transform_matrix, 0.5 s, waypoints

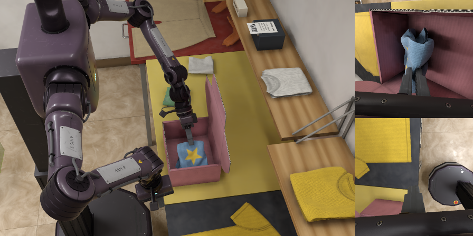R 301 -336 237, 17 0 -99, -98 -10 -17, 0. L 458 -11 125, 13 -59 -80, 3 81 -59, 6. Base. Camera 272 -982 1397, 9 65 -75, 99 -14 -1
right matrix: 0.097 -0.981 0.169 0.301 -0.995 -0.099 -0.001 -0.336 0.018 -0.168 -0.986 0.237; gripper: 0.000
left matrix: -0.991 0.033 0.130 0.458 -0.050 0.809 -0.586 -0.011 -0.124 -0.587 -0.800 0.125; gripper: 0.006
base: 0.000 0.000 0.000

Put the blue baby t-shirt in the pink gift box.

right matrix: 0.097 -0.981 0.169 0.301 -0.995 -0.099 -0.002 -0.336 0.019 -0.168 -0.986 0.237
left matrix: -0.994 0.029 0.105 0.459 -0.020 0.897 -0.441 0.024 -0.107 -0.441 -0.891 0.099
